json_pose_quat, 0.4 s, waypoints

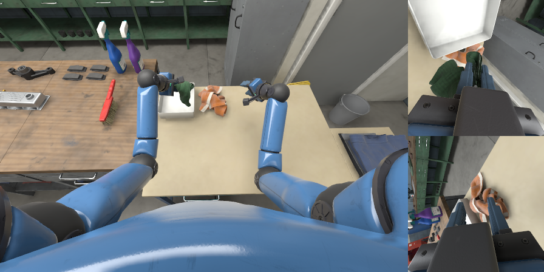R 671 -248 1014, 75 26 -60, -38 -59 -72, 42. L 701 92 1010, 57 -36 -74, 76 -11 64, 16. Base. Camera 95 -4 1596, 48 -3 -88, -6 -100 0
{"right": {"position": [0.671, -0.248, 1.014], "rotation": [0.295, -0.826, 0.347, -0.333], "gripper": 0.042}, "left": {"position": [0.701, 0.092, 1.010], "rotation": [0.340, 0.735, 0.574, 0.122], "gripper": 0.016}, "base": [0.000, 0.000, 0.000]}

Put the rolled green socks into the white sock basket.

{"right": {"position": [0.701, -0.241, 1.008], "rotation": [0.155, -0.891, 0.192, -0.380], "gripper": 0.048}, "left": {"position": [0.725, 0.115, 1.011], "rotation": [0.321, 0.732, 0.587, 0.127], "gripper": 0.009}}
